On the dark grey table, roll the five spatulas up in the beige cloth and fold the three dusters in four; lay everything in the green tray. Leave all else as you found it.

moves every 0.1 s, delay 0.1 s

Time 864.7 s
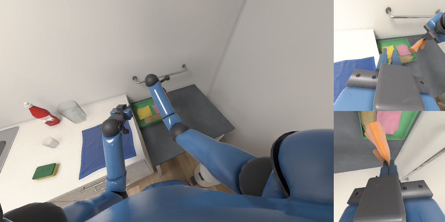C552 R492644408520584550427480565006e518624314 L443627360497547588600500503016e446654249 E490552

R491489511502493499500
R494492507501496499500
R497496503500498499508
hold
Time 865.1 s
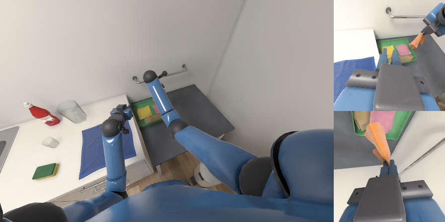C552 R489639412517583553421480558006e516620316 L443627360497547588600500503016e446654249 E490552

R500499500
hold
hold
hold
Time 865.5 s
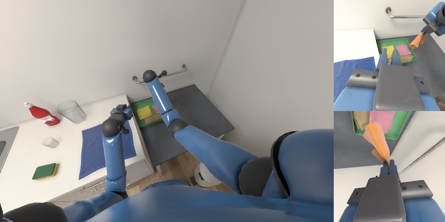C552 R489639412517583553421480557006e516620316 L443627360497547588600500503016e446654249 E490552

hold
hold
hold
hold
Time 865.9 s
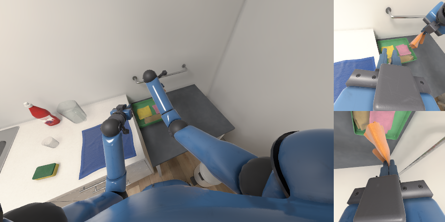C552 R489639412517583553421480557006e516620316 L443627360497547588600500503016e446654249 E490552

hold
hold
hold
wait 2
R502498502500497499500 L499499499
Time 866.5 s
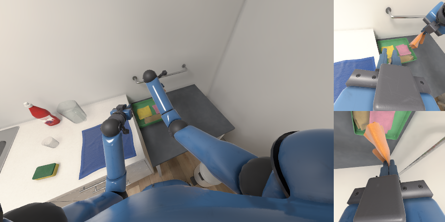C552 R489639412517583553421480557006e516620316 L443627360497547588600500503016e446654249 E490552

R504497504500494498500 L497499499
R505496506499492498500 L494498498
R506495507498490497500 L493497498
R507494508498489496500 L493497498
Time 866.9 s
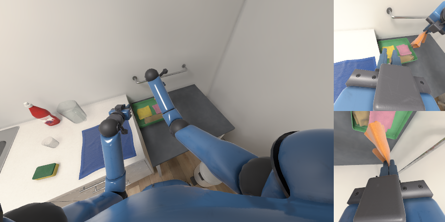C552 R490638414515583553415483550006e517619317 L441626360497547588600500503016e445654249 E490552

R508494508498488495500 L493498498
R507494508499488496500 L493498498
R507494508499489496500 L492497498
R507494508498489496500 L492497498
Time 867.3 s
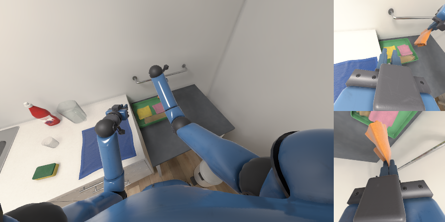C552 R494635418511584554406490534006e519618320 L438626359497547588600500503016e445654249 E490552

R507493508498488496500 L493498498
R508494508499488496500 L493498498
R508495508499489496500 L492497498
R507494508498489496500 L492497498
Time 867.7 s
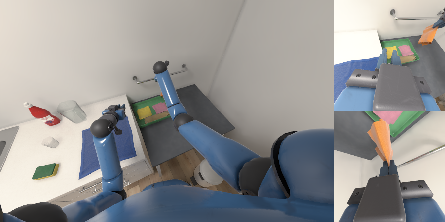C552 R497633421506585553401497517006e522616323 L435625358497547588600500503016e444653250 E490552

R507493508498489496500 L493498498
R507494507499488496500 L493498498
R507495507499489496500 L492498497
R506495506499491497500 L494498498
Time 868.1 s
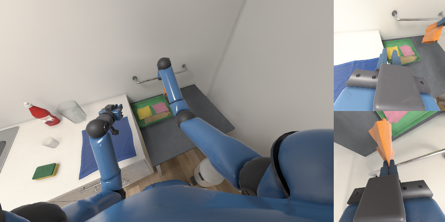C552 R500631425503586552400504499006e524613326 L431624357497547588600500503016e443653250 E490552

R504496504499494498500 L496498499
R502498502499497499500 L498499499
R501499501500499499500
hold
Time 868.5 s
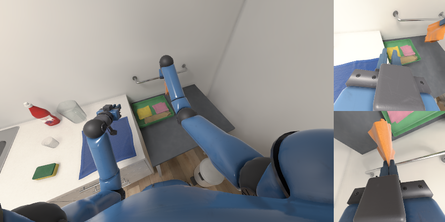C552 R501629427501586550401506491006e526611328 L430623357497547588600500503016e443653251 E490552

hold
hold
hold
hold
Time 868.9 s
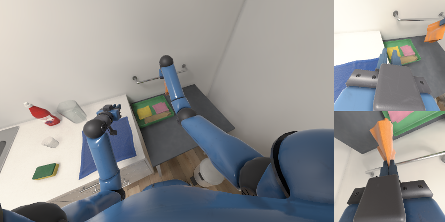C552 R502629427501586551401507491006e525611328 L430623357497547588600500503016e443653251 E490552

R500501499 L500500500
R500505499e500505500 L500505500e500505500
R500511500e500511501 L500511500e500512500
R500517500e500517501 L500517500e500518499
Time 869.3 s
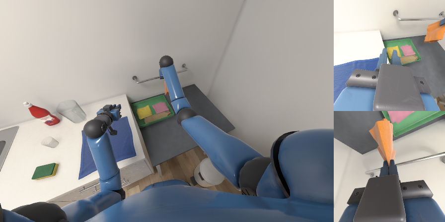C552 R501630426501586551401507492006e525610328 L430624357497547588600500503016e443653251 E490552

R500522500e500520500 L500522500e501520497
R500524500e500522499 L500524500e501521495
R500522500e500520500 L500522500e501520498
R500519499e500519500 L500519499e500520499
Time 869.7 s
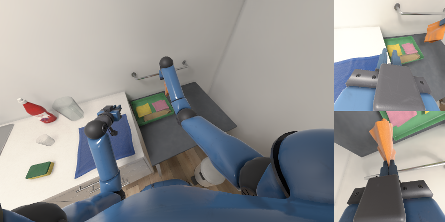C552 R501631426502586551401507492006e526610327 L430625357497547588600500503016e443652249 E490552

R500518499e500519500 L500519499e500520499
R500518500e500519501 L500518500e500520501
R500518500e500519501 L500518500e500520502
R500520500e500520500 L500519500e500520500
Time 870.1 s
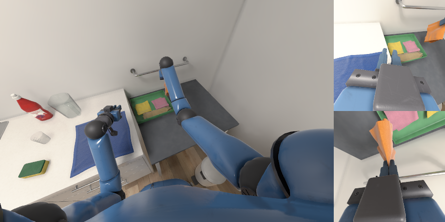C552 R501631427501586551401507492006e526610327 L430625357497547588600500503016e443652249 E490552

R500520500e500520500 L500519500e500520499
R500519499e500519500 L500519500e500520499
R500517499e500519501 L500518500e500519500
R500518500e500519501 L500518499e500519500
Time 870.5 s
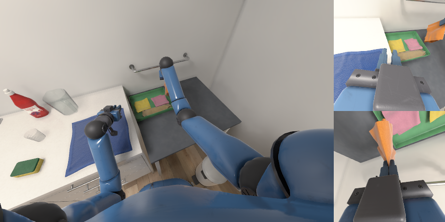C552 R501631426501586551401507492006e526610327 L430625357497547588600500503016e443653249 E490552

R500517500e500518501 L500517500e500520501
R500513500e500517502 L500513500e499519505
R500506500e500510502 L500506500e499512505
hold
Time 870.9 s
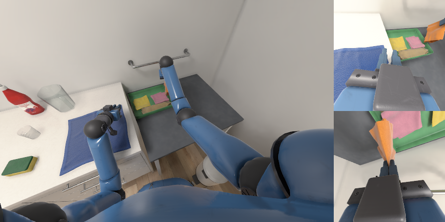C552 R501630426501586551401507491006e525610327 L430623357497547588600500503016e443653250 E490552

hold
hold
hold
hold
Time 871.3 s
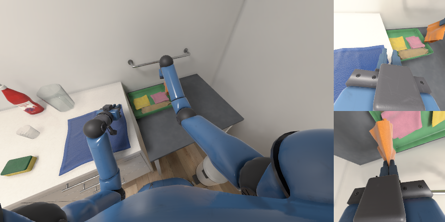C552 R501629427501586551401507492006e525611328 L430623357497547588600500503016e443653251 E490552

R500500500
hold
hold
R499502502
R499504505
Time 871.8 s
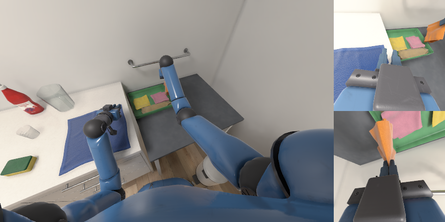C552 R501629427501586551401507492006e525611328 L430623357497547588600500503016e443653251 E490552

R498507509499501500500
R497509511
R496511509500501499500
R495511505501501499500
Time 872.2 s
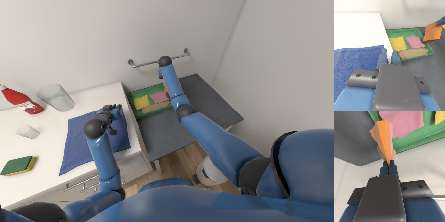C552 R500633431502587550401507493006e525607330 L430623357497547588600500503016e443653251 E490552

R492510500502500499500
R490508497503499498500
R487506496502498498500
R486504496502498498500
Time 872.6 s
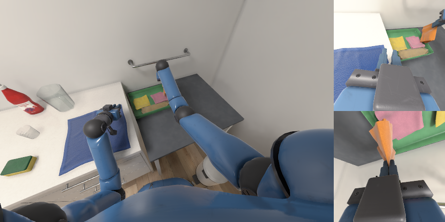C552 R496637431504585552401510492006e523608329 L430623357497547588600500503016e443653251 E490552

R485503496502499498500
R485503495502499498500
R486503495502498498500
R485504495502498498500
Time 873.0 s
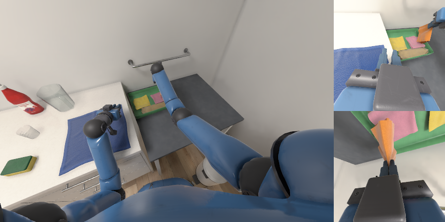C552 R490639429506583555401513490006e519609326 L430623357497547588600500503016e443653251 E490552

R486505495501498498500
R486506495501498498500
R486506496502498498500
R486506496502498498500
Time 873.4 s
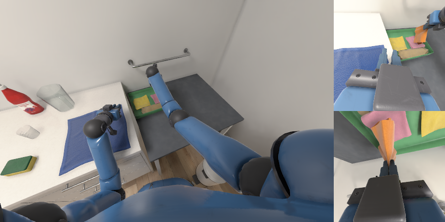C552 R483641427506582557402516488006e516610324 L430623357497547588600500503016e443653251 E490552

R486506495502498498500
R487507495
R487508496501499498500
R487509496501498498500
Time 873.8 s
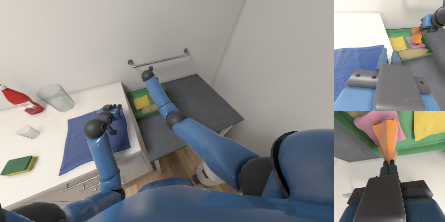C552 R478645425507580559403519486006e513610322 L430623357497547588600500503016e443653251 E490552

R488509497501498499500
R489510496501498499500
R489510496501498499500
R490512496
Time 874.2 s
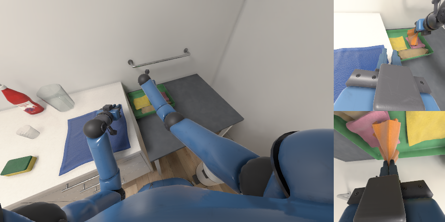C552 R472649424507579560404522483006e510610321 L430623357497547588600500503016e443653251 E490552

R491512497501499500500
R491513497
R491514497501499500500
R492513498
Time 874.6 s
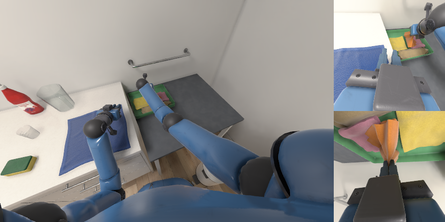C552 R468655422507579561404522482006e509610320 L430623357497547588600500503016e443653251 E490552

R493514498501499501500
R494514498
R495515498500499501500
R496514498499498501500
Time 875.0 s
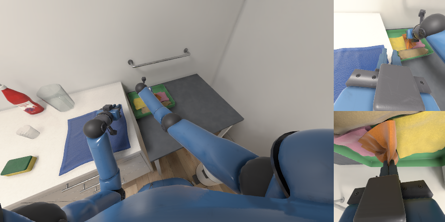C552 R465661421506578562404522481006e507609319 L430623357497547588600500503016e443653251 E490552

R496512498
R497508499
R499504499
R500501500
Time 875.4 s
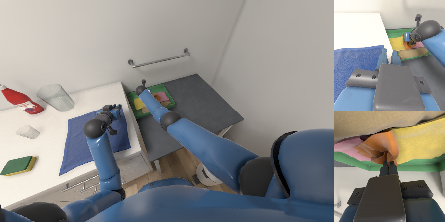C552 R464666421504579562404521480006e506608320 L430623357497547588600500503016e443653251 E490552

hold
R500499500
hold
R500499500
R502495500
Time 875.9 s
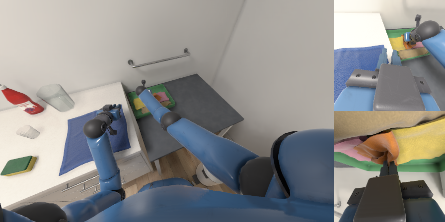C552 R463666421504579562404521480006e506608320 L430623357497547588600500503016e443653251 E490552

R504491500500501501500
R506486501499502501500
R507482501
R508481501498502500500
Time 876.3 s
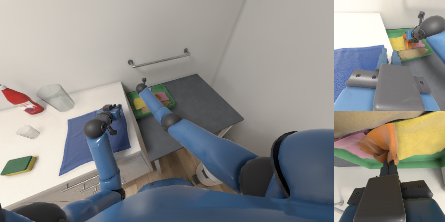C552 R465661421504579561404520481006e507609319 L430623357497547588600500503016e443653251 E490552

R509482501498503501500
R509480502498504501500
R510482500497505501500
R510481500496506502500
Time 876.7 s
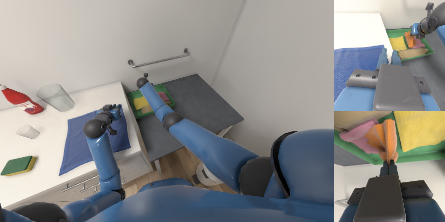C552 R469653422506581558403518485006e509610320 L430623357497547588600500503016e443653251 E490552

R511482500495507502500
R511482500495507502500
R511482499495507502500
R511483499496507502500
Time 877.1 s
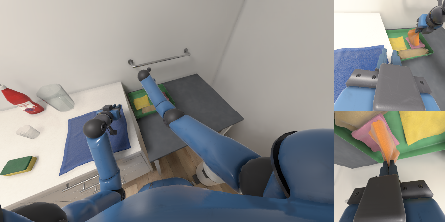C552 R474645422509585552401514494006e510606323 L430623357497547588600500503016e443653251 E490552

R510483499496507502500
R509485497495509503500
R509486496495511504500
R509487495495511504500
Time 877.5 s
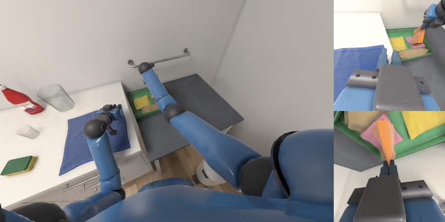C552 R478638421511589544401510506006e510601326 L430623357497547588600500503016e443653251 E490552

R508487495495511504500
R508487495495511503500
R509487495495511503500
R508488495495511504500
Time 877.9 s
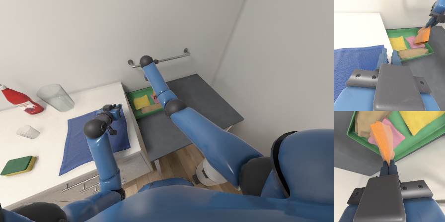C552 R482633419513593536403505522006e511597329 L430623357497547588600500503016e443653251 E490552

R507490495495511504500
R505492495497511504500
R504494495498512504500
R504496495498512503500
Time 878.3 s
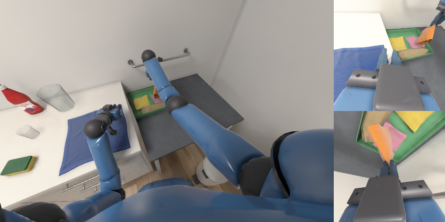C552 R485629417512595528408501539006e512593331 L430623357497547588600500503016e443653251 E490552

R504496495497512503500
R504495495498512504500
R504495495498511504500
R503497496498509503500
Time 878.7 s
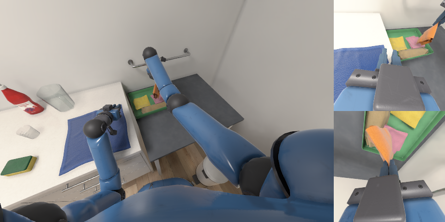C552 R486627414512597523416497555006e513591332 L430623357497547588600500503016e443653251 E490552

R502497497499507502500
hold
hold
hold
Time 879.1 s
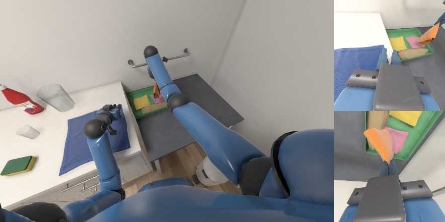C552 R487626414511597520421496561006e514591333 L430623357497547588600500503016e443653251 E490552

hold
hold
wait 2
R501500499500504501500
R501500498499508501500
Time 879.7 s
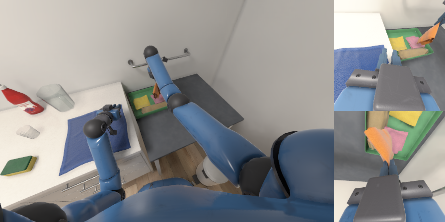C552 R487626413511597520422496562006e514591332 L430623357497547588600500503016e443653251 E490552

R502500497499511501500
R503500497499514502500
R503500497499516502500
R503500497499516502500
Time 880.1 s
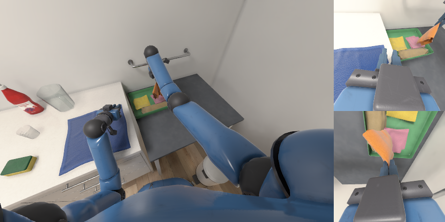C552 R488626412512598517435495576006e514590333 L430623357497547588600500503016e443653251 E490552

R503500497499516502500
R503500497499516502500
R503499497499516502500
R504500497499516502500
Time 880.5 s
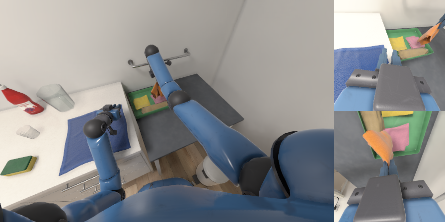C552 R489627411513598512456495589006e515588334 L430623357497547588600500503016e443653251 E490552

R503500497499516502500
R502500497499516501500
R502500498499515501500
R502500498499515502500
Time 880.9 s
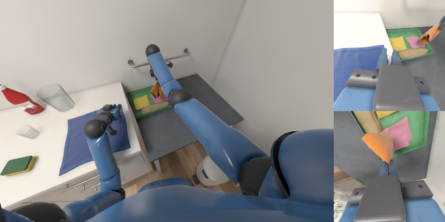C552 R490627410513599507479495598006e515587334 L430623357497547588600500503016e443653251 E490552

R502500498500516502500
R502500498500516502500
R502500498499516502500
R502500498499516502500
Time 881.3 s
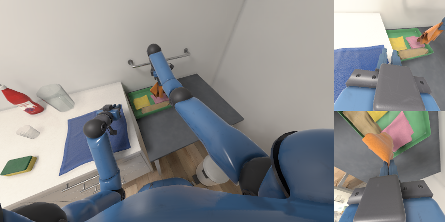C552 R491627409511599504503496600006e516585335 L430623357497547588600500503016e443653251 E490552

R501500498499516502500
R502500498499516501500
R502499498499516501500
R501499498499516502500
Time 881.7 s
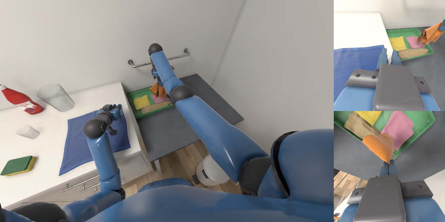C552 R492627409510600500528497596006e517584336 L430623357497547588600500503016e443653251 E490552

R501500498499516502500
R502500499500516501500
R501500499500516501500
R500500499500516501500
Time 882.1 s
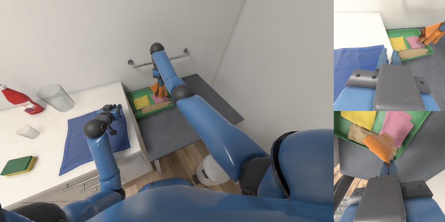C552 R493627408507600497551499586006e518583337 L430623357497547588600500503016e443653251 E490552

R500500499500515501500
R500499499500515501500
R500499499500516500500
R501499500500516500500
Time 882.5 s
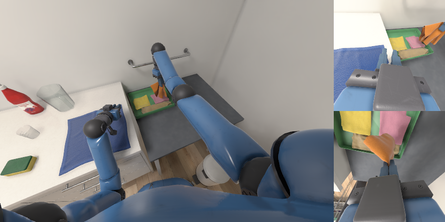C552 R493627408505600496570500571006e519583337 L430623357497547588600500503016e443653251 E490552

R500500500501516501500
R500500500501516501500
R501500499500516500500
R501499499500516500500
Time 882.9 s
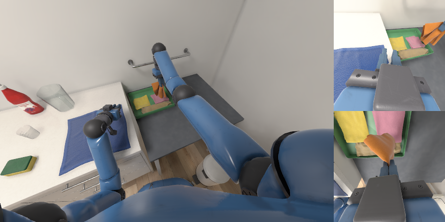C552 R493627408503600495585500552006e519584337 L430623357497547588600500503016e443653251 E490552

R500499500500516501500
R500499500499516501500
R500499500499516501500
R499500501500516501500
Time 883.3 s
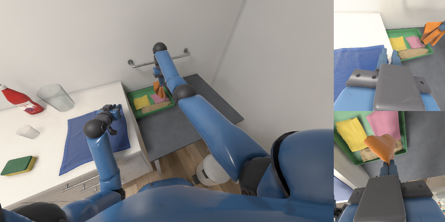C552 R493627408501600494596501529006e520583338 L430623357497547588600500503016e443653251 E490552

R499500501500516501500
R500500501499516501500
R500500501499516501500
R499499501499516500500
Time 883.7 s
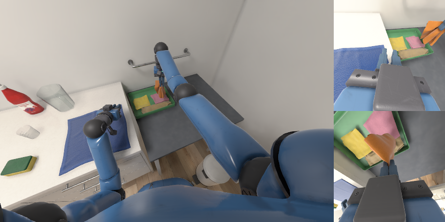C552 R493627408498600493600503505006e521582338 L430623357497547588600500503016e443653251 E490552

R499499501499516500500
R499499501500515501500
R500500501500515501500
R500500501499516501500
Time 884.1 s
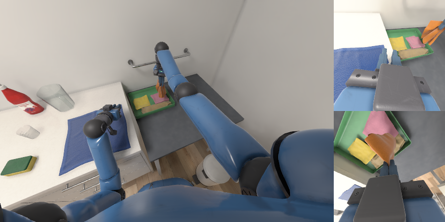C552 R492627409495600493598503481006e522581338 L430623357497547588600500503016e443653251 E490552

R500499502499516503500
R499499504499516504500
R499500505499515504500
R499500505500515504500
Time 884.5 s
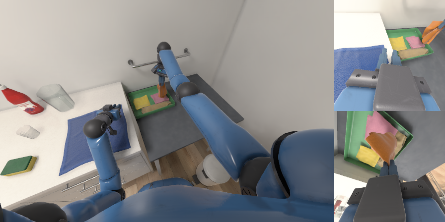C552 R492627410490599493590507457006e523581339 L430623357497547588600500503016e443653251 E490552

R498500505500515505500
R498499505500515505500
R499499505500516505500
R500500504500516505500
